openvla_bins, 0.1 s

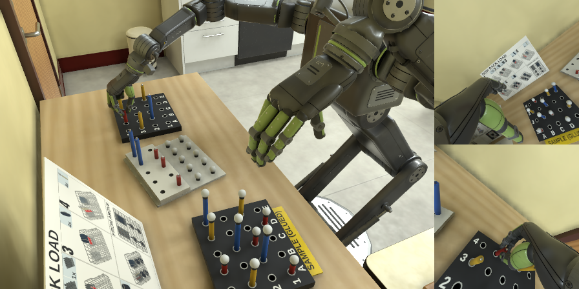R -307 -112 1130, 0 79 61, -92 23 -30, 4, tips 15 37 124, 24 56 126, 6 56 125, -10 41 61, -22 40 55. L 109 -6 527, 0 79 61, 93 -23 30, 96, tips 15 12 123, 21 -106 124, 4 -106 125, -13 -107 122, -28 -104 102. Base. Camera 678, 0 -79 -61

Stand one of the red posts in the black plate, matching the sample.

128 129 128 128 128 128 0 128 128 128 128 128 128 128 128 128 128 128 128 128 128 128 128 128 128 128 128 128 255 128 128 128 128 128 128 128 128 128 128 128 128 128 128 128 128 128 128
